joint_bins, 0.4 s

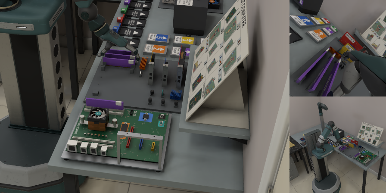R joints -87 38 130 -25 -1, 66 460 37, 1 0 -100, 3 100 0, 96, tips 15 -33 109, 21 127 109, 4 127 111. Torso joints 624. Base. Camera 1606 803 1040, -79 -12 -60, -16 99 2

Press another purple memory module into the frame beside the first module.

128 132 127 125 128 255 128 128 128 128 128 128 128 128 128 128 128 128 128
